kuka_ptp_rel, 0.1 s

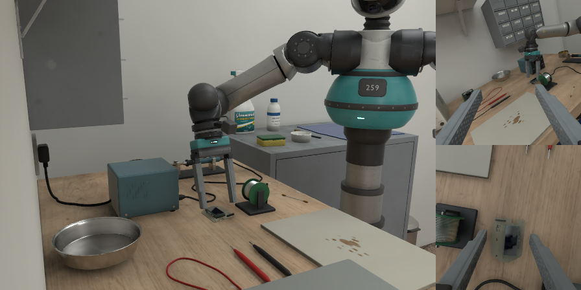R joints 15 59 -12 105 -110 87 -30, 389 -308 35, 19 23 -95, 76 -65 0, 64. L joints 1 52 0 113 131 -59 96, 369 128 213, 26 -96 -7, -94 -24 -23, 80. Torso joints 294. Camera 1147 -46 342, -92 -32 -22, -33 94 0

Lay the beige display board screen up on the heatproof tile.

R: PTP_REL {A1 -0.65, A2 -0.17, A3 -0.17, A4 -0.42, A5 -0.38, A6 -0.86, A7 -0.45}
L: PTP_REL {A1 -0.03, A2 0.01, A3 0.02, A4 0.05, A5 -0.01, A6 0.02, A7 0.01}
